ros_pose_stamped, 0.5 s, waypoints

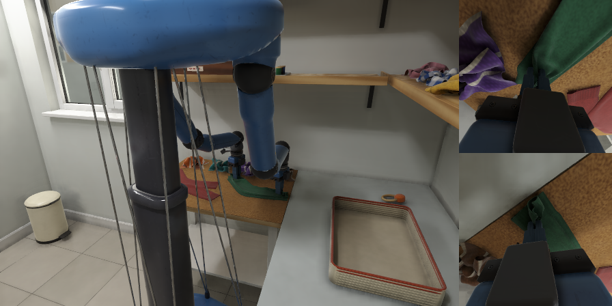R 533 -138 804, 0 0 -100, -98 19 0, 4. L 589 137 802, 0 1 -100, -98 18 0, 12. Base. Camera -633 -570 1460, 80 49 -35, 52 -85 -2
right_pose: {position: {x: 0.5332, y: -0.1376, z: 0.8039}, orientation: {x: 0.638, y: -0.770, z: -0.001, w: 0.000}}
right_gripper: {position: 0.0037}
left_pose: {position: {x: 0.5886, y: 0.1371, z: 0.8022}, orientation: {x: -0.640, y: 0.768, z: 0.003, w: 0.003}}
left_gripper: {position: 0.0118}
base: {forward: 0.0000, left: 0.0000, turn_left: 0.000}

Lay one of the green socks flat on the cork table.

right_pose: {position: {x: 0.5373, y: -0.1386, z: 0.8083}, orientation: {x: 0.638, y: -0.770, z: -0.001, w: 0.000}}
right_gripper: {position: 0.0279}
left_pose: {position: {x: 0.5912, y: 0.1365, z: 0.8070}, orientation: {x: -0.640, y: 0.769, z: 0.004, w: 0.003}}
left_gripper: {position: 0.0260}
